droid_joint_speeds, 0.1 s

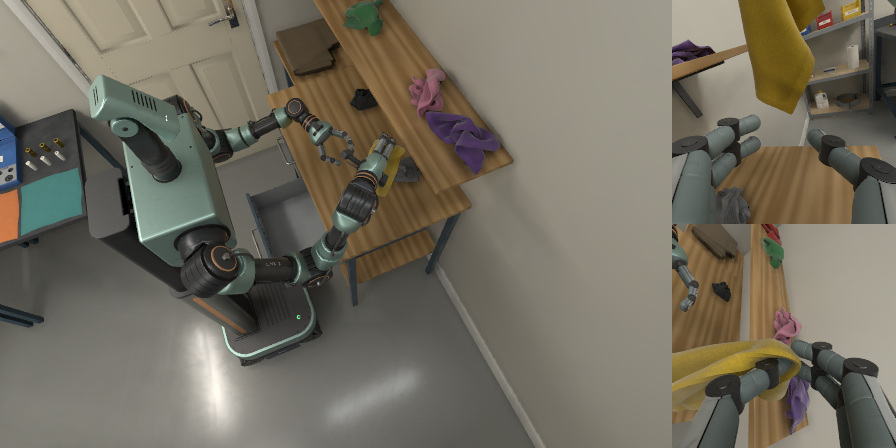R joints 37 -2 123 45 -95 9, 568 -66 1330, 61 73 -31, 50 -6 86, 0, tips 0 -1 143, 12 14 146, -12 15 147. L joints 4 21 102 94 -68 0, 522 123 1075, 37 -91 -18, -88 -29 -37, 44, tips 0 31 145, 12 -30 147, -12 -30 146. Torso joints 807. Base. Camera 276 -625 2148, 11 43 -90, 93 -36 -6

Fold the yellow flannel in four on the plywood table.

[0.00, 0.01, -0.01, 0.01, 0.01, 0.00, 1.00, 0.000, 0.000, 0.000, 0.000, 0.000, 0.000, 0.000, 0.000, 0.000, 0.01, -0.01, -0.01, -0.01, -0.01, 0.00, 0.65, 0.000, 0.000, 0.000, 0.000, 0.000, 0.000, 0.000, 0.000, 0.000, 0.000, 0.011, -0.066, 0.00]
